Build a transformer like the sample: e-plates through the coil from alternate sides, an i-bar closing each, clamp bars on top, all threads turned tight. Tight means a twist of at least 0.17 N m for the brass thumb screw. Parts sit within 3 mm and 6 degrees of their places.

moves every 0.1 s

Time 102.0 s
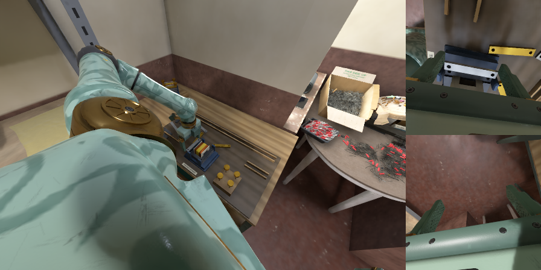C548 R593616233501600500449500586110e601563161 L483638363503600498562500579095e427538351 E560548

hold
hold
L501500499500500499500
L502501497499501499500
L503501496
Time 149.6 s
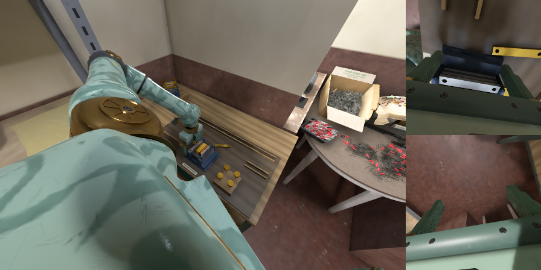C548 R593617233501600500449500586110e601563161 L485643362500600499562500579103e431541353 E560548

L500500499501500500460
L500500500501500500460
L500500500500500500478
hold
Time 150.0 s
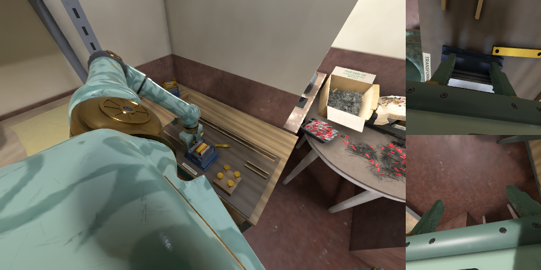C548 R593617233501600500449500586110e601563161 L485643362500600500562500579060e431541353 E560548

hold
L501499499
L502499498
L503500497
L504500496
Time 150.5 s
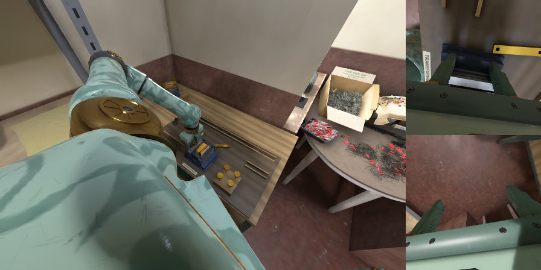C548 R593617233501600500449500586110e601563161 L486643361500600500562500579060e432541353 E560548

L503500497
L502499498
hold
hold
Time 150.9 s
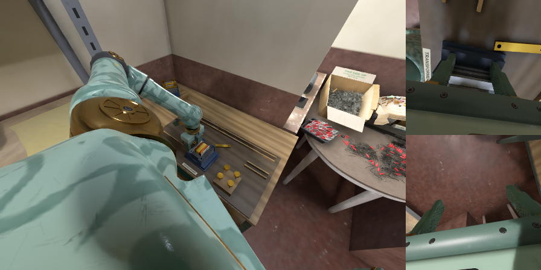C548 R593616233501600500449500586110e601563161 L487643360500600500562500579060e432542354 E560548

hold
L500495506500499500500
L501490514500497500500
L502488525500495500500
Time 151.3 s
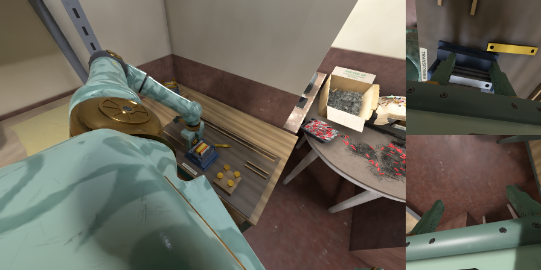C548 R593617233501600500449500586110e601563161 L487640365500600500559500581060e432541353 E560548

L504489533500493500540
L506496536500493500540
L506503533500493500538
L506506525501495500500
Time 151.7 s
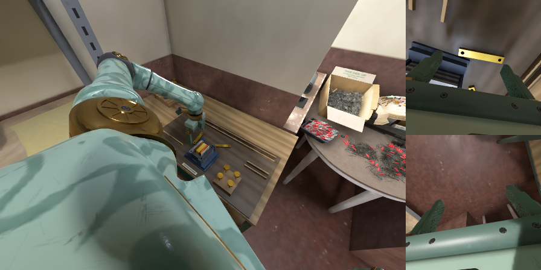C548 R593617233501600500449500586110e601563161 L489640380500600499550500586103e435543355 E560548

L504506516501497500500
L501503508
hold
hold
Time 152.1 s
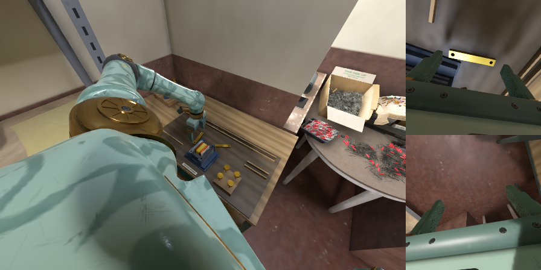C548 R593617233501600500449500586110e601563161 L490641383500600500549500587103e438544356 E560548

L499503499
L499508499500499500500
L500512500
L500515500501500500500
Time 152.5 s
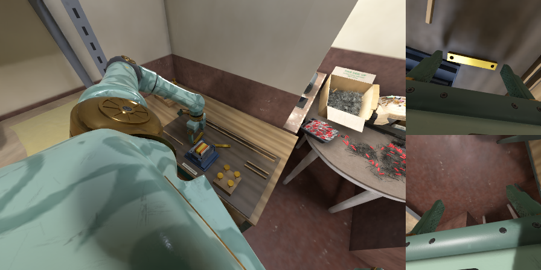C548 R593617233501600500449500586110e601563161 L490645383500600500548500588103e439546356 E560548

L500513499
L499508500
L499504500
hold
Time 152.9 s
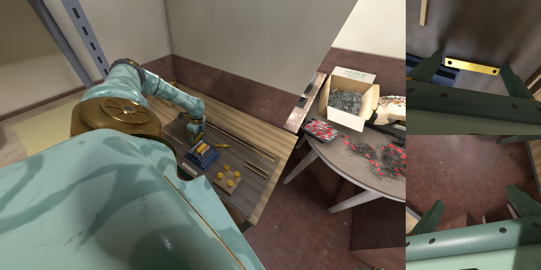C548 R593617233501600500449500586110e601563161 L490648383500600501548499587103e441547357 E560548

hold
L500499500500500500460
L500499500500500500460
L500499499500500500460
L500499500500500500490
